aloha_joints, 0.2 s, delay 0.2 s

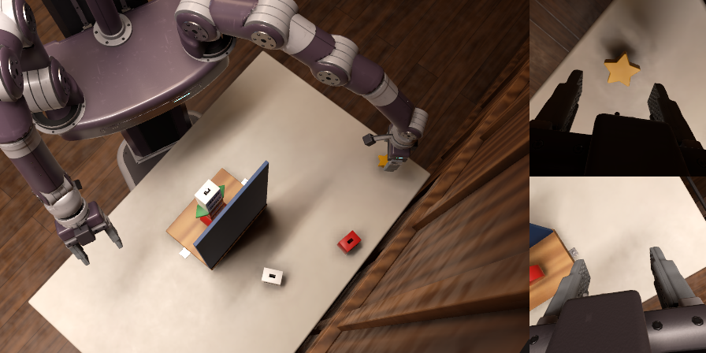R joints 17 -17 70 111 144 14 -160, 368 -248 269, 48 0 -88, 0 -100 0, 71. L joints 42 74 30 30 0 47 16, 443 532 79, -1 0 -100, 84 -54 -1, 77. Torso joints 808. Base. Camera 714 -28 1487, -25 15 -96, 47 88 1
[0.728, 1.290, 0.529, 0.515, -0.008, 0.821, 0.272, 0.81, 0.289, -0.302, 1.214, 1.944, 2.520, 0.239, -2.788, 0.75, 0.808, 0.000, 0.000, 0.000]

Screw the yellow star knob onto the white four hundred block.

[0.724, 1.522, 0.394, 0.401, -0.002, 0.835, 0.272, 0.77, 0.289, -0.302, 1.214, 1.944, 2.520, 0.239, -2.788, 0.75, 0.808, 0.000, 0.000, 0.000]
